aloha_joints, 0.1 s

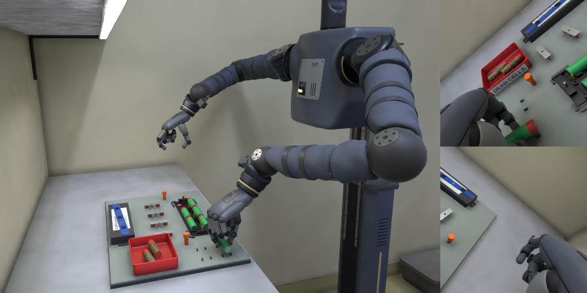R joints 54 82 -73 126 44 -54 58, 460 -356 154, 0 0 -100, 100 -1 0, 37, tips 15 11 113, 15 83 114, 7 44 74, -10 40 66, -21 39 60. L joints 46 51 -84 120 15 -70 81, 448 159 39, -1 1 -100, -100 0 1, 5, tips 15 -32 124, 16 -60 125, 6 -44 64, -10 -41 56, -21 -40 52. Torso joints 794. Base. Camera 716 955 477, -30 -92 -23, -95 31 -1
[0.802, 0.889, -1.470, 2.090, 0.255, -1.218, 1.420, 0.05, 0.015, -0.032, 0.124, 0.016, -0.060, 0.125, 0.006, -0.044, 0.064, -0.010, -0.041, 0.056, -0.021, -0.040, 0.052, 0.943, 1.439, -1.269, 2.191, 0.759, -0.948, 1.007, 0.39, 0.015, 0.011, 0.113, 0.015, 0.083, 0.114, 0.007, 0.044, 0.074, -0.010, 0.040, 0.066, -0.021, 0.039, 0.060, 0.794, 0.000, 0.000, 0.000]

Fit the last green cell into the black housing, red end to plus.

[0.850, 0.868, -1.471, 2.130, 0.293, -1.284, 1.423, 0.00, 0.016, -0.044, 0.120, 0.017, -0.050, 0.122, 0.006, -0.045, 0.063, -0.010, -0.043, 0.056, -0.021, -0.041, 0.051, 0.944, 1.440, -1.269, 2.190, 0.762, -0.948, 1.005, 0.39, 0.015, 0.011, 0.113, 0.015, 0.082, 0.113, 0.007, 0.044, 0.074, -0.010, 0.040, 0.066, -0.021, 0.039, 0.059, 0.794, 0.000, 0.000, 0.000]
